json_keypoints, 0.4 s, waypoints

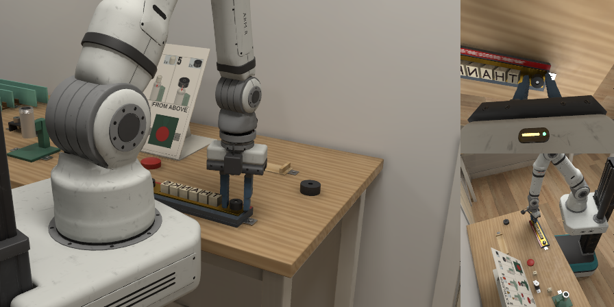R 388 45 36, 0 0 -100, 52 -85 0, 33. Base. Camera -341 -649 513, 67 66 -35, 70 -71 2
{"arm": {"points": [387.3, 44.5, 155.7, 373.7, 67.2, 35.8, 401.3, 22.3, 35.7]}, "base": [0.0, 0.0, 0.000]}

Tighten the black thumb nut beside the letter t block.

{"arm": {"points": [386.4, 44.4, 156.2, 360.2, 44.6, 36.1, 412.9, 44.7, 36.2]}}
